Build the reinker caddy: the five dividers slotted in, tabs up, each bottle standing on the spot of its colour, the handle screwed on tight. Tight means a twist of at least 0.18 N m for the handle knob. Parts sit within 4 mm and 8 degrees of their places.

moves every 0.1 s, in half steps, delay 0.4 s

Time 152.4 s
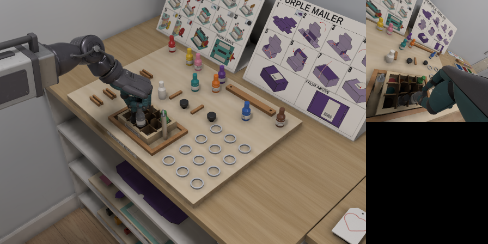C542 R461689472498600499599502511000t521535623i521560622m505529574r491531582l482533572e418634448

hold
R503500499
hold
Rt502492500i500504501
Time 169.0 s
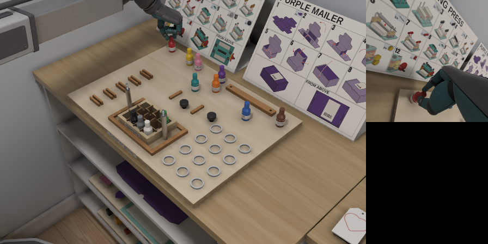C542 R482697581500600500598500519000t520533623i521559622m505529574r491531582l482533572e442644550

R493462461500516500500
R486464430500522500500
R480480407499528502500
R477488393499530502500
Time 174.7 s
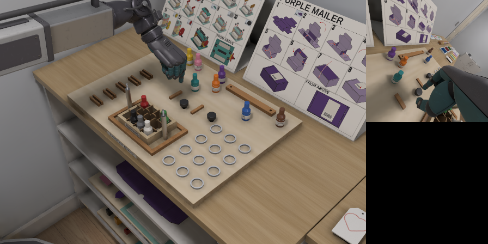C542 R487689509497600498586501449004t521529623i521567623m505529574r491531582l482533572e443636502

R590504551503486497500
R582504548501486496500
R565506538501490496500
R544508525503494499500
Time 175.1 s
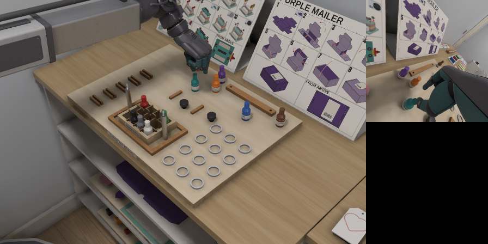C542 R506691521498600499591501459004t521529623i521567623m505529574r491531582l482533572e460638511

R522506510503496499500
hold
hold
hold
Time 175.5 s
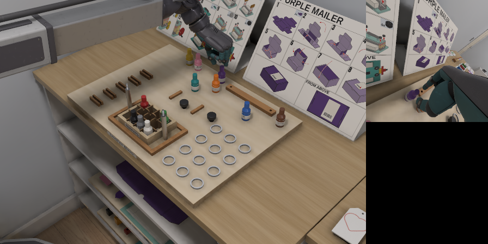C542 R521692530500600499594500466004t521529623i521567623m505529574r491531582l482533572e475639519

hold
hold
R499510502
R497520503
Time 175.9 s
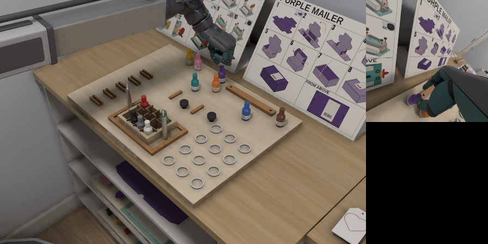C542 R523692531500600500595500468004t521529623i521567623m505529574r491531582l482533572e477640520

R497522503
R500518500
R503510499
hold
R501500498
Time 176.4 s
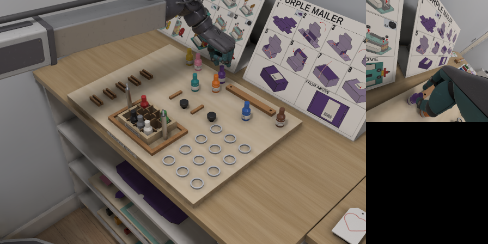C542 R523694532500600500595500468004t521529623i521567623m505529574r491531582l482533572e476642520

hold
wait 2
Rt499507500i500494499
hold
Ri500494499
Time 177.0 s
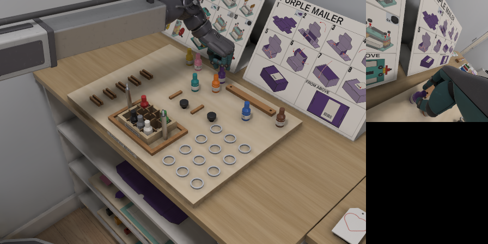C542 R522697532500600500595500468004t521529623i521567623m505529574r491531582l482533572e476644521

Ri500496500
Rt500502499
Rt500503498i499495499
Rt500502498i499494499
Rt501503498i499494499
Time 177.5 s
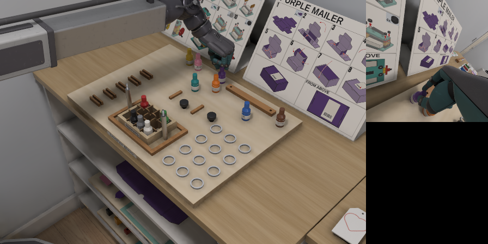C542 R522697532500600500595500468000t520534623i521562623m505529574r491531582l482533572e476644521

Rt502506498i499494499
Rt503509498
hold
hold
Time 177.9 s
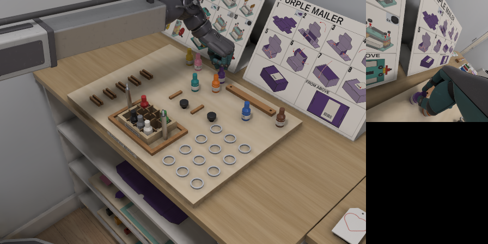C542 R522697532500600500595500468000t520533622i521559622m505529574r491531582l482533572e476644521

R499470497500504500500
R496440494500506500500t496503499i502500500
R482422480500506500500t494505499
R465422463499508502500t494506499i502500500
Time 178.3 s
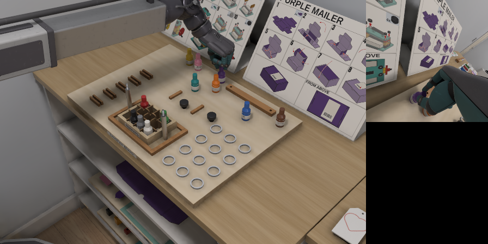C542 R522697532500600500595500468000t523534623i520559622m505529574r491531582l482533572e476644521

R445444443499510502500t498507499i501498500
R435470430500510500500t502507498i499496499
R427492423500508500500t503507497i498494498
R425502422499508502500
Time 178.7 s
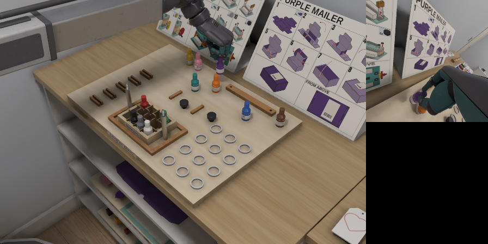C542 R520685530500600500593500464000t518534623i522561622m505529574r491531582l482533572e475635520

R424508424499510502500
R424510424499510502500
R425510422497510501500
R425510422497510501500
